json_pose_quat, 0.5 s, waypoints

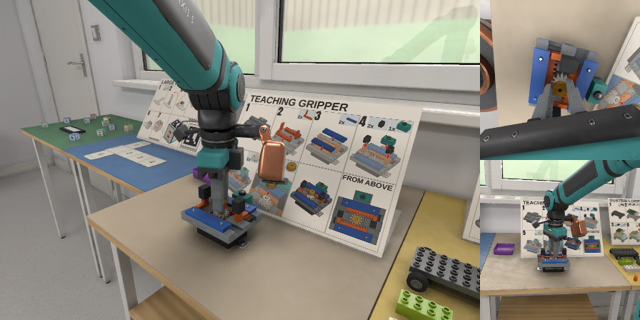R 554 -38 78, 0 0 -100, 100 -3 0, 23. Camera 78 -177 351, 92 19 -35, 20 -98 -1
{"arm": {"position": [0.554, -0.038, 0.078], "rotation": [0.001, 0.717, 0.698, 0.002], "gripper": 0.023}}

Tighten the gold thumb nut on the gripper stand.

{"arm": {"position": [0.554, -0.038, 0.079], "rotation": [-0.003, 0.990, 0.140, 0.001], "gripper": 0.000}}
